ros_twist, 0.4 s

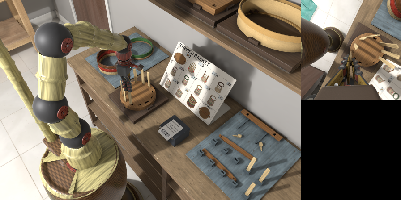R 413 107 211, -1 -2 -100, 91 41 -2, 4. Base. Camera -149 -652 1223, 44 47 -77, 70 -71 -3

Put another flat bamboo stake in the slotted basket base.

twist: {linear: {x: -0.002, y: 0.002, z: 0.000}, angular: {x: 0.00, y: 0.00, z: 0.00}}
gripper: {position: 0.000}
cmd_vel: {linear: {x: 0.000, y: 0.000}, angular: {z: 0.000}}
